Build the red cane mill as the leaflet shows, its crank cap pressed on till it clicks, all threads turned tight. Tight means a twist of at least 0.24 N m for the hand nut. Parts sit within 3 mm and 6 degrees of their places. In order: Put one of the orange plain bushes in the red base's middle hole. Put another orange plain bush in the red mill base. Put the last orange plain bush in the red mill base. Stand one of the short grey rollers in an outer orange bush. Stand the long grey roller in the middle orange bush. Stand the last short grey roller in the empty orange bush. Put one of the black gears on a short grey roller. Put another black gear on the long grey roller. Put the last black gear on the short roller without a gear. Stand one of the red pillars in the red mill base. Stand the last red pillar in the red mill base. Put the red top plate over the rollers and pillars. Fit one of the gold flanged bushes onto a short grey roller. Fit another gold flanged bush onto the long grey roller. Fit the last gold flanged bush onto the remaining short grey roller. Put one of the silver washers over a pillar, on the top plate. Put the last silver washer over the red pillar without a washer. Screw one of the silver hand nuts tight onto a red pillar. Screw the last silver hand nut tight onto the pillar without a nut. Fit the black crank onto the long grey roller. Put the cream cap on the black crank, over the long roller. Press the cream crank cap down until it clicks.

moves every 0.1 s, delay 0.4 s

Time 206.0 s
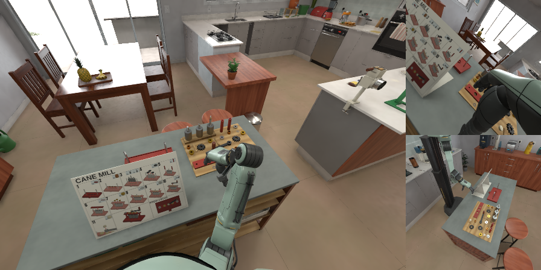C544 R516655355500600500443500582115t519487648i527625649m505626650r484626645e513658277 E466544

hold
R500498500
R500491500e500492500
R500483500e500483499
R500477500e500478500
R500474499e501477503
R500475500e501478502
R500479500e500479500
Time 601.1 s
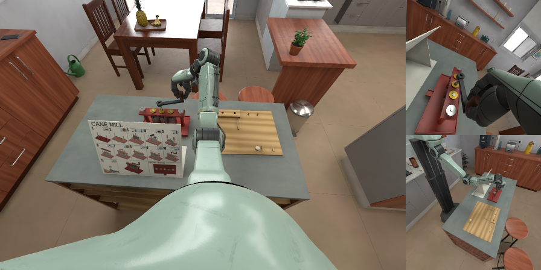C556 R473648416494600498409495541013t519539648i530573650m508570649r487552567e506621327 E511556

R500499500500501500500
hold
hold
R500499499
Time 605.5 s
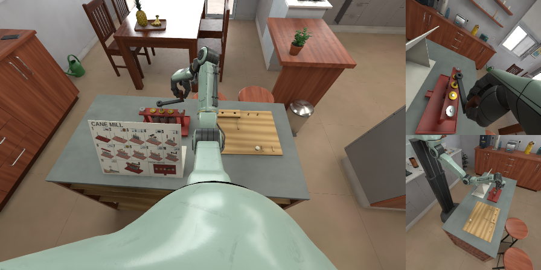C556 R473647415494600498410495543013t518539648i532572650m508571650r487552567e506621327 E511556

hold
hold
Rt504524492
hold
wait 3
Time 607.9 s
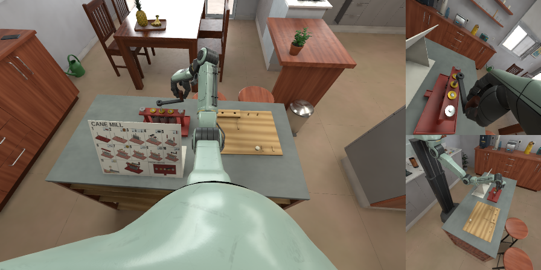C556 R473648416494600498410495543013t519539648i532572649m508570650r487552567e506621327 E511556

hold
hold
R500499499
R500499498
hold
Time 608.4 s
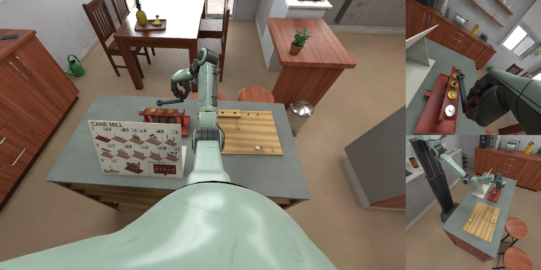C556 R473649416494600498410495543013t520539648i532572650m508570650r487552567e506621327 E511556

hold
hold
hold
R501499499
R501499498
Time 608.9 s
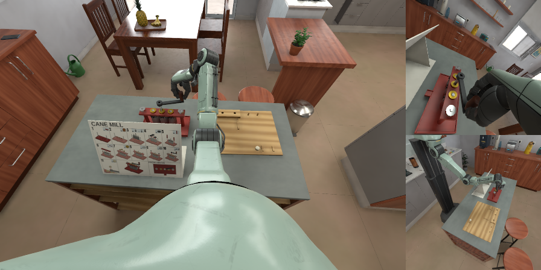C556 R473649416494600498410495543013t520539648i532572650m508570650r487552567e506621327 E511556

R501499498
R501499498
hold
R500500499
R500501499
R500502499
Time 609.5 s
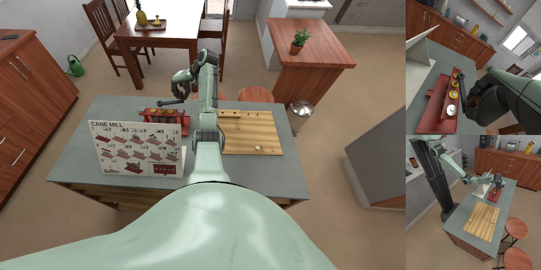C556 R473649415494600498410495543013t520539648i532572650m508570650r487552567e506622327 E511556

hold
R500501500
hold
hold
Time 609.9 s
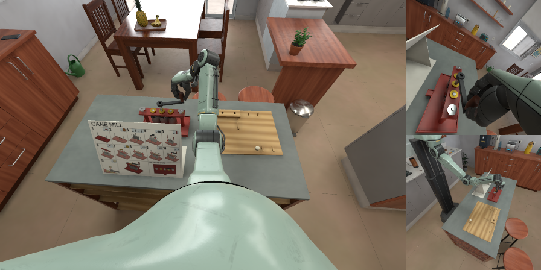C556 R473650415494600498410495543013t520539648i532572650m508570650r487552567e506622326 E511556

hold
R500499502501498501500
R500500504501496501500
R501501503500497501500
